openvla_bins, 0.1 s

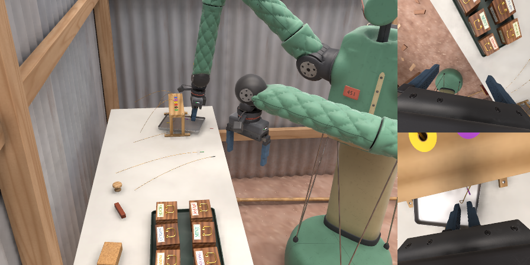R -27 -75 2007, -17 87 47, -8 -48 87, 16. L 143 65 1217, 0 87 49, -76 -31 56, 110. Camera 1740, 0 -87 -49

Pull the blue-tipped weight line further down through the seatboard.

126 129 128 128 130 125 37 128 128 128 128 128 128 255
